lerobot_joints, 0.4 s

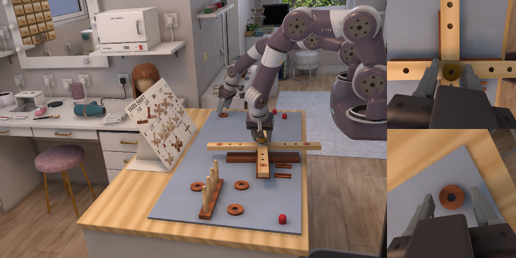R joints 24 74 14 41 2 30 -5, 639 -441 50, 35 -14 -93, -35 -94 1, 66. L joints -12 17 59 81 59 33 -136, 394 13 108, -3 -47 -88, -100 6 0, 44. Torso joints 782. Base. Camera 269 1273 703, 28 -88 -40, -96 -26 -8
{"right_j1.pos": 23.9, "right_j2.pos": 74.1, "right_j3.pos": 13.7, "right_j4.pos": 40.6, "right_j5.pos": 1.8, "right_j6.pos": 29.7, "right_j7.pos": -5.2, "right_grip.pos": 70, "left_j1.pos": -11.7, "left_j2.pos": 17.0, "left_j3.pos": 58.8, "left_j4.pos": 81.4, "left_j5.pos": 59.3, "left_j6.pos": 32.8, "left_j7.pos": -135.7, "left_grip.pos": 47, "t1.pos": 782.3, "forward.pos": 0.0, "left.pos": 0.0, "turn_left.pos": 0.0}

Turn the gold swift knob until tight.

{"right_j1.pos": 23.9, "right_j2.pos": 74.2, "right_j3.pos": 13.7, "right_j4.pos": 40.5, "right_j5.pos": 1.9, "right_j6.pos": 29.7, "right_j7.pos": -5.2, "right_grip.pos": 70, "left_j1.pos": -14.6, "left_j2.pos": 18.5, "left_j3.pos": 55.1, "left_j4.pos": 83.7, "left_j5.pos": 53.5, "left_j6.pos": 28.6, "left_j7.pos": -128.0, "left_grip.pos": 47, "t1.pos": 782.3, "forward.pos": 0.0, "left.pos": 0.1, "turn_left.pos": 0.0}
